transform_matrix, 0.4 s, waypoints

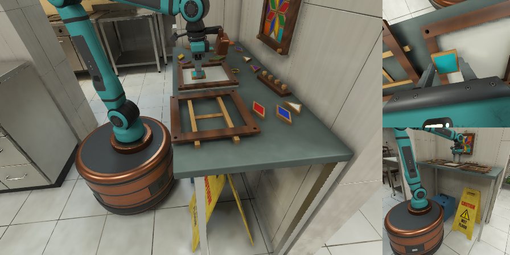R 478 -187 926, 0 0 -100, 3 100 0, 56. Camera 396 -921 1232, 4 78 -63, 99 -10 -6
matrix: -0.999 0.032 0.002 0.478 0.032 0.999 -0.002 -0.187 -0.002 -0.002 -1.000 0.926; gripper: 0.056

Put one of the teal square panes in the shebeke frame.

matrix: -1.000 0.026 0.002 0.446 0.026 1.000 -0.001 -0.169 -0.002 -0.001 -1.000 0.913; gripper: 0.046
